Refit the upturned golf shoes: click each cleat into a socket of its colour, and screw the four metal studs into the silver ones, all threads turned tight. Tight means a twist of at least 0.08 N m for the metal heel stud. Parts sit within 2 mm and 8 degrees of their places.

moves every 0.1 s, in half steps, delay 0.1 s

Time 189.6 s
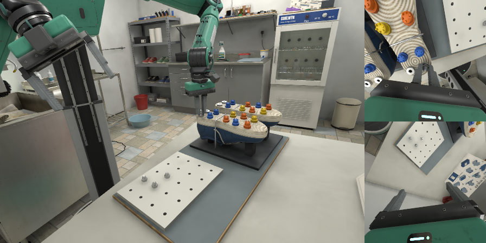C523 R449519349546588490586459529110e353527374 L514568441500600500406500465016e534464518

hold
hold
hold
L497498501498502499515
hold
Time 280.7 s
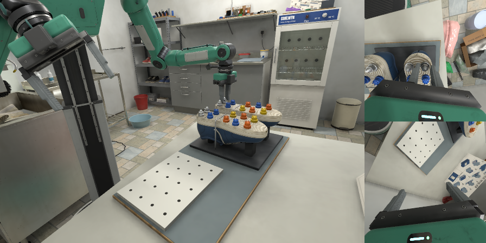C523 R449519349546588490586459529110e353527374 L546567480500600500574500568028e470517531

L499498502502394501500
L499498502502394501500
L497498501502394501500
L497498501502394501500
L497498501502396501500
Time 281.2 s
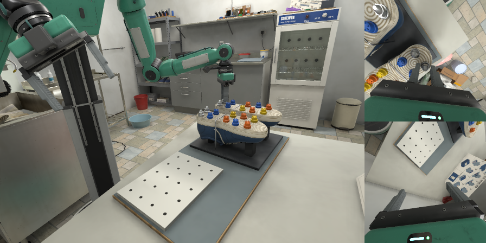C523 R449519349546588490586459529110e353527374 L546568480500600500493500600028e460530511

L497498501502396501500
L497498501500396500500
L497498501500394500500
L497498501501394503500
L498498499501404503500
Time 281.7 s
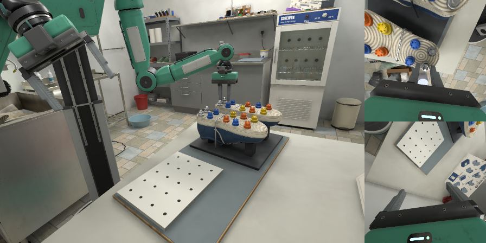C523 R449519349546588490586459529110e353527374 L546568481500600500408501540028e456536485

L498498499502420501500
L497498501500448500500
L498498503501478498500
hold
L497498501500500500500
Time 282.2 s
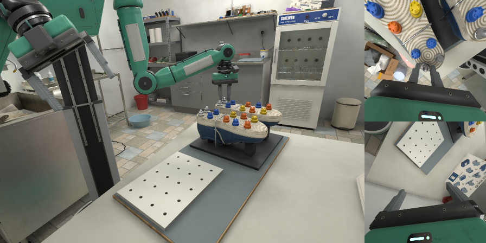C523 R449519349546588490586459529110e353527374 L545568481500600500401500490028e457536469

hold
hold
hold
hold
L497496501
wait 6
L497498501500500500472
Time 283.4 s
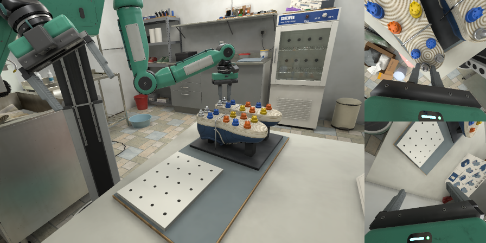C523 R449519349546588490586459529110e353527374 L545568481500600500401500490028e457536469

hold
hold
hold
L499498502501514498500
L499498502501540498500
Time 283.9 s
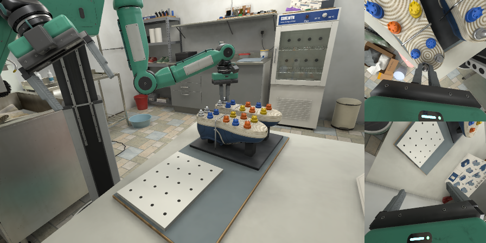C523 R449519349546588490586459529110e353527374 L545568481500600500400500491016e457536469

L499498502501566498500
L499498502499590497500
L499498502499602497500
L499498502499606497500
L499498502499606497500e512482603
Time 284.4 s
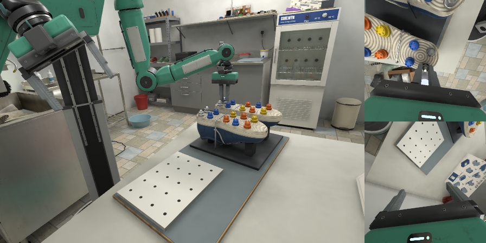C523 R449519349546588490586459529110e353527374 L545568480500600500420500560016e456536485

L500498500500608496500
L500498500500608496500
L500496500499606497500
L500496500499608497500
L500496500499606497500
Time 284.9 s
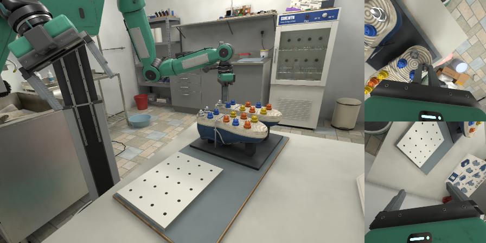C523 R449519349546588490586459529110e353527374 L546568480500600500497500600016e461530511

L500496500499606497500
L500496500499606497500
L500496500498606499500
L500496500498608499500
L500496500497606498500
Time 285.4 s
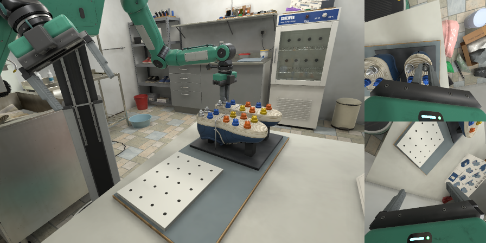C523 R449519349546588490586459529110e353527374 L546568480500600501587500549016e471516532

L498496499498606499500
L498496499499606497500
L498496499498606499500e546440535
L498496499498606499500
L498496499498606499500
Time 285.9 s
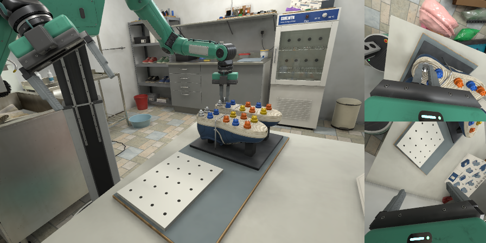C523 R450519349546588490586459529110e353527374 L546568480500600501593500462016e483499545

L498496499498604499500
L498496499498604499500
L498496499498606499500
L497496501498608499500
L497496501498596499500e537450501
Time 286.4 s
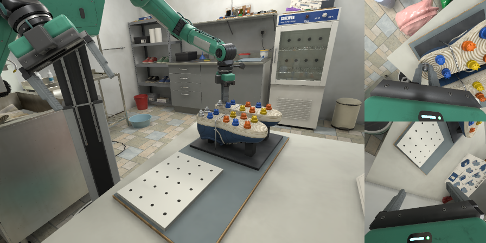C523 R449519349546588490586459529110e353527374 L546568479500600501510501400016e497481550

L497496501498580499500
L497496501498554499500
L497496501498524499500
hold
L497496501500500500500
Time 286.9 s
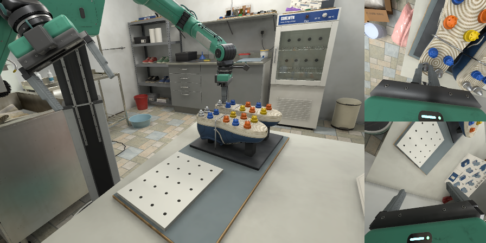C523 R450519349546588490586459529110e353527374 L546568479500600500459501409016e504472550

hold
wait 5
L497496501500500500512
hold
L496496502
hold
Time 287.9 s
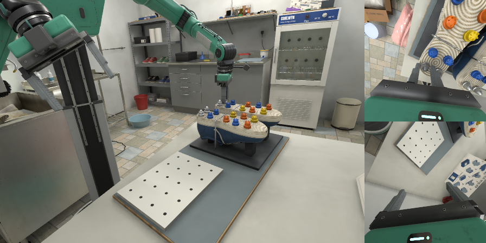C523 R449519349546588490586459529110e353527374 L546568479500600501459501409028e504472550

L497498501500486500500
L497498501500460500500
L497498501500434500500
L497498501500412500500e461554499
L497498501500398500500
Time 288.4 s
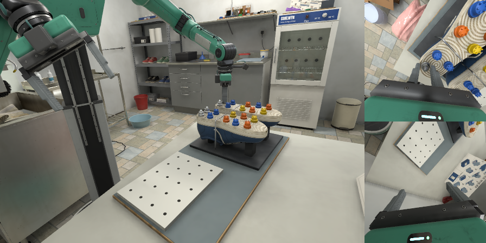C523 R449519349546588490586459529110e353527374 L546568479500600500494500400028e501476551

L497498501500394500500
L497498501503394499500e453566485
L498498499503394499500
L498498499500394500500
L499496502500394500500e451564470
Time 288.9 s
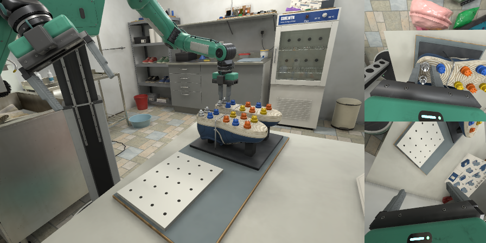C523 R449519349546588490586459529110e353527374 L546568479500600500580500440028e488493548

L496498502500392500500
L497498501502394501500
L497498501502396501500e457564452
L497498501502394501500
L497498501500394500500
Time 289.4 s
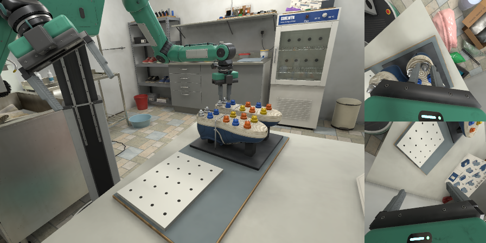C523 R449519349546588490586459529110e353527374 L546567480500600500594500534028e475510538

L497498501500394500500
L497498501502396501500
L497498501502396501500e466552421
L499498502502394501500
L497500501500392500500
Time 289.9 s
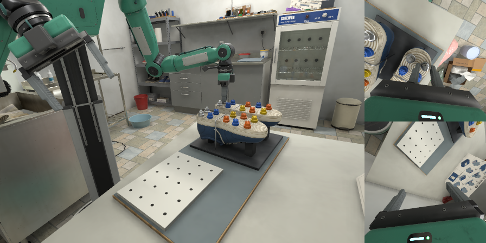C523 R449519349546588490586459529110e353527374 L546568480500600500523500597028e464525521

L497498501500394500500
L497498501502396501500
L497498501501396503500
L497498501501394503500
L497498501502394501500
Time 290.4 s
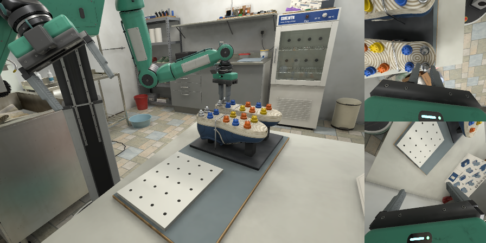C523 R449519349546588490586459529110e353527374 L546568481500600500431500572028e457534496

L498498499502394501500
L497498501500404500500
L497498501500422500500
L499498502502448501500
L499498502502476501500
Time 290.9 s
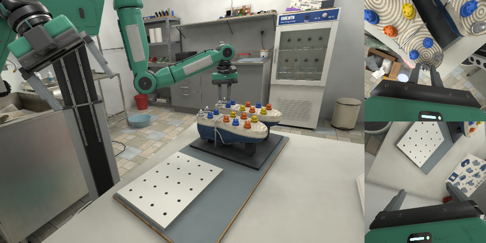C523 R449519349546588490586459529110e353527374 L545568480500600500400500495028e456537471

hold
hold
hold
hold
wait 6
L497498501501500498472
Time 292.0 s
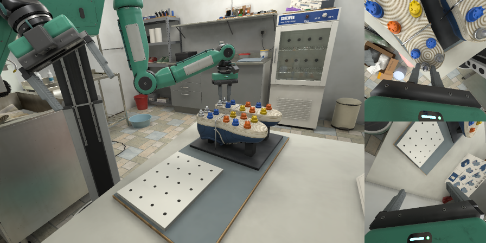C523 R449519349546588490586459529110e353527374 L545568481500600500401500489028e457537469

hold
hold
hold
L497498501498516499500
L497498501498542499500
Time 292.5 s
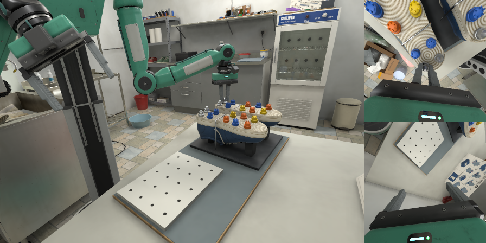C523 R449519349546588490586459529110e353527374 L545568481500600501400501491016e456537469

L499498502500570500500
L499498502501594498500e500496592
L499498502499606497500
L499498502499612497500
L499498502499614497500
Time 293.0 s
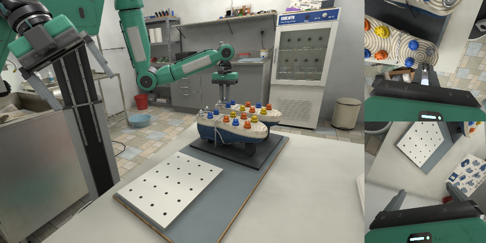C523 R449519349546588490586459529110e353526374 L546568480500600500422500563016e456536487

L499498502499612497500
L499498502499612497500
L499498502499612497500
L499498502499612497500
L499498502499612497500
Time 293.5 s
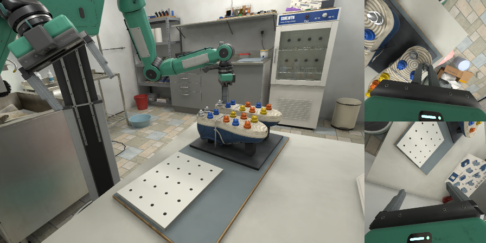C523 R449519349546588490586459529110e353526374 L546568480500600500515500599016e461529513

L499498502499610497500
L499498502499614497500
L499498502499614497500
L497498501499612497500
L497498501498610499500
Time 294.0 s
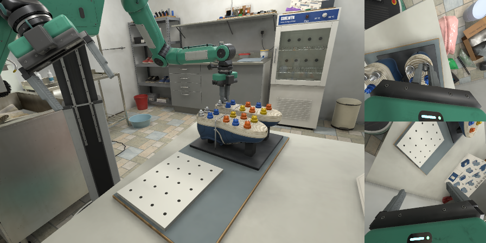C523 R449519349546588490586459529110e353526374 L546568480500600500593500537016e472514534

L497498501498610499500
L497498501499610497500
L497498501501612498500
L497498501500602500500e549440523
L497498501500584500500
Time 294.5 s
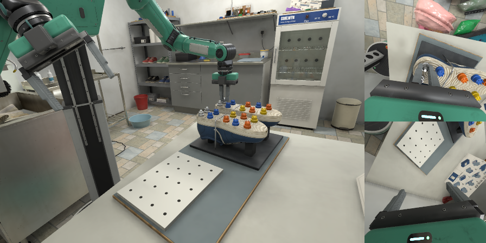C523 R449519349546588490586459529110e353526374 L546568479500600500585500448016e486495547

L497498501500568500500
L497498501498564499500
L497498501498548499500
L497498501500524500500
hold
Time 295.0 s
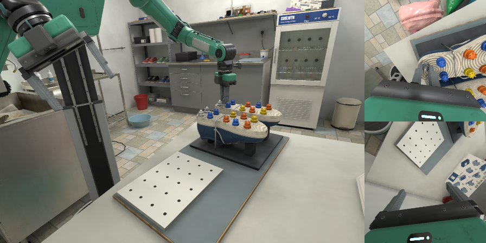C523 R449519349546588490586459529110e353526374 L546568479500600500537500407017e494485550

hold
L499498502501504498523
hold
hold
hold
L497492501500496500500
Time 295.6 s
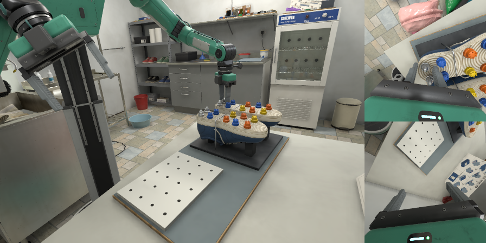C523 R449519349546588490586459529110e353526374 L546568479500600501535500406040e494484550

L497482501500490500500
L496462502500482500500
L493440503498476499500
L488422509498472499500e478494517
L477412519500472500500e457512516
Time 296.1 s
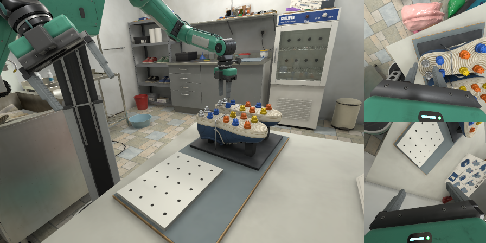C523 R450519349546588490586459529110e353526374 L546561479501600500547500411040e492483552

L467414527502472501500e442528514
L462424531500472500500e442520514
L467444527500474500500
L477464519500478500500
L487482511502486501500
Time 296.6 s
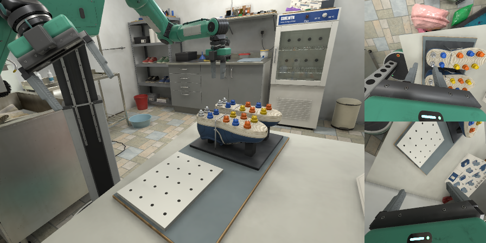C523 R449519349546588490586458529110e353527374 L539540486501600500568499426040e479486557

L494492506502494501500
hold
L497498501
hold
hold
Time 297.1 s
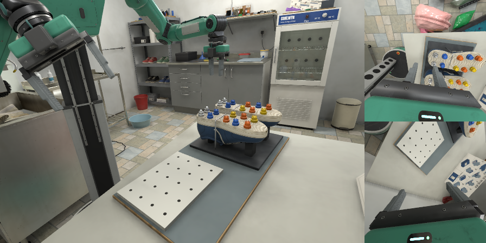C523 R450519349546588490586459529110e353527374 L537538487501600501573500431040e477486557

hold
hold
hold
hold
hold
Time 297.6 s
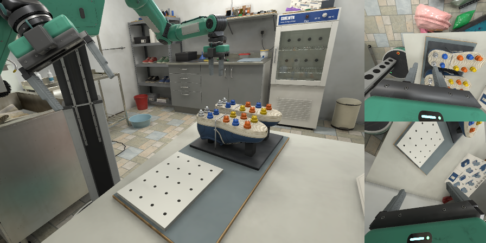C523 R449519349546588490586459529110e353527374 L537538487501600501572500431040e477486557

hold
hold
hold
hold
hold
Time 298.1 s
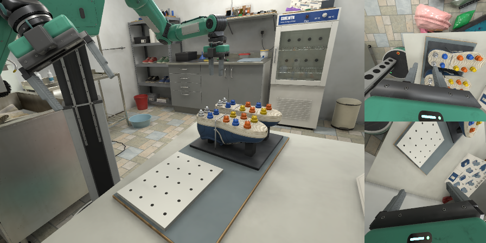C523 R449519349546588490586459529110e353527374 L537538487501600501572500431040e477486557

done
